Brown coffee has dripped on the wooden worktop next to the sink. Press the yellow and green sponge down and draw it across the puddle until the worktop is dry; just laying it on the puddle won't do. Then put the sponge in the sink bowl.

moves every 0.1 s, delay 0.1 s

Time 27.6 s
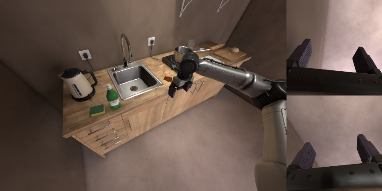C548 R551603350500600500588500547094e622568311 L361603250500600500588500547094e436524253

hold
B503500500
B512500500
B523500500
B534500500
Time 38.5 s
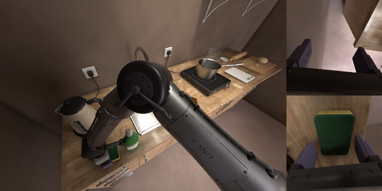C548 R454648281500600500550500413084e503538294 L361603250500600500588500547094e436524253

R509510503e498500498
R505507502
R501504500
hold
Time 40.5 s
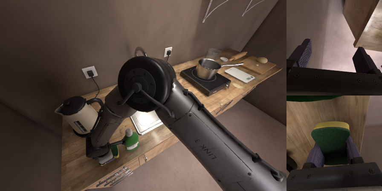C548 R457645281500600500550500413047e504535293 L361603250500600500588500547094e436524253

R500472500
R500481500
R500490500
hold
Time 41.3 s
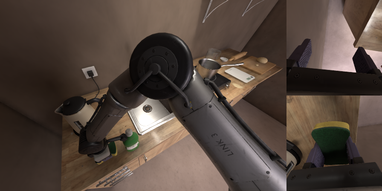C548 R457634281500600500550500413047e510528294 L361603250500600500588500547094e436524253

R500455501e521476498
R500450500
R501448501
R504448503
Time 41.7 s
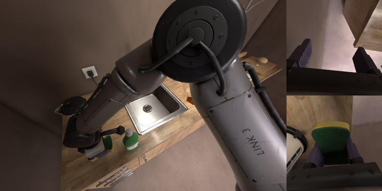C548 R457613282500600500550500413047e519517293 L361602250500600500588500547094e436524253

R510451508
R517456515e534481501
R526465523e539484505
R533475528e542490510
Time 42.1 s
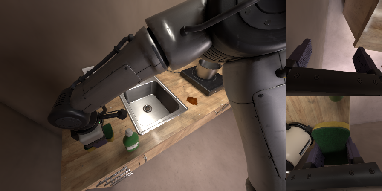C548 R463592287500600500550501413047e533508293 L361602250500600500588500547094e436524253

R537486532e543496513
R539495534e542501514
R540500534e541504514
R541503534e541506513
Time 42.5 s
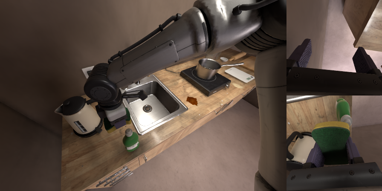C548 R479587301500600500550500413047e551506298 L361603250500600500588500547094e436524253

R540506534e542514517
R540508534e544522521
R539510534e545529522
R539511534e545533520
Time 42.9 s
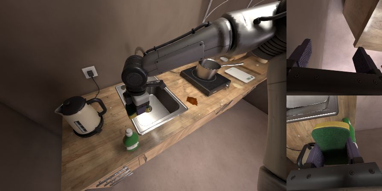C548 R497590316500600500550500413047e571513306 L361603250500600500588500547094e436524253

R539513533e545538518
R538514533500500500500e542539514
R538516533e539539510
R538517533e535534506
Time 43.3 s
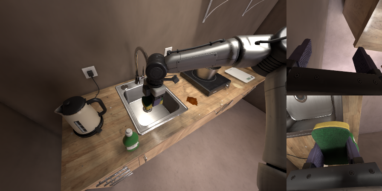C548 R514595331500600500550500413047e590529314 L361602250500600500588500547094e436524253

R538518532e532533503
R537518532e528529500
R538519532
R537518532e522525497
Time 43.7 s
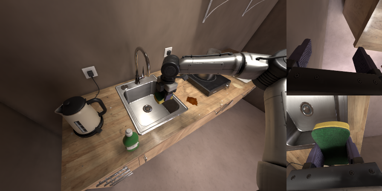C548 R531604345500600500550500413047e605544315 L361603250500600500588500547094e436524253

R537518532
R538518532
R538518533
R537518532
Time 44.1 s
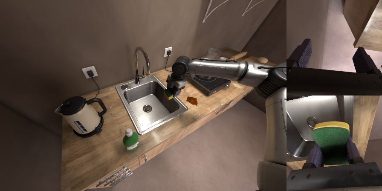C548 R548612360500600500550500413047e614553313 L361602250500600500588500547094e436524253

R537518532
R537518532e504508499
R537518532e500506501
R537517533e498510503
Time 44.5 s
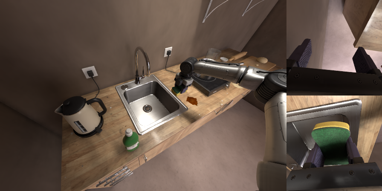C548 R565620374500600499550500413047e617559313 L361603250500600500588500547094e436524253

R537518533e497517504
R537519533
R536521531
R533524530
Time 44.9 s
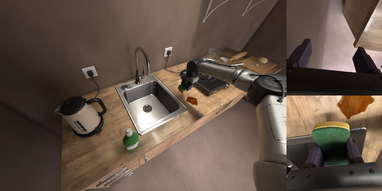C548 R582628388500600499550499413047e615565315 L361602250500600500588500547094e436524253

R527533526
R520540520
R512539512
R504534506
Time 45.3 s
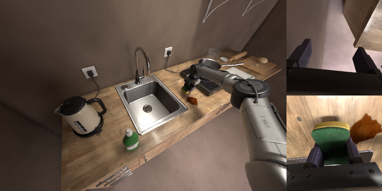C548 R594643398500600499550499413047e607574320 L361602250500600500588500547094e436524253

R500526502
R499517501
R500508501
hold
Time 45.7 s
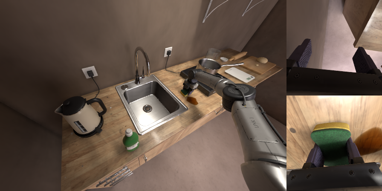C547 R594652399500600500550500413048e602582321 L361602250500600500588500547094e436524253

R499504499
hold
R500503497
R506503488
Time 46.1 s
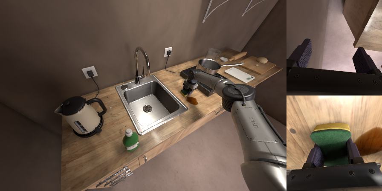C547 R594653399500600500550500413048e602582321 L361603250500600500588500547094e436524253

R513503477
R517503469
R517503468
R517504468
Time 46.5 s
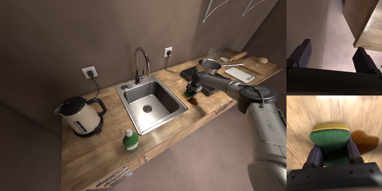C547 R599653390500600501550501413047e614578316 L361603250500600500588500547094e436524253

R517504468
R517504467
R517504467
R518504467
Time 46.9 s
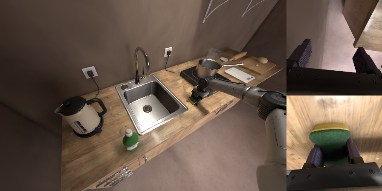C547 R606653377500600501550501413047e628577306 L361602250500600500588500547094e436524253

R516504467
R507504468
R496504471
R484504484
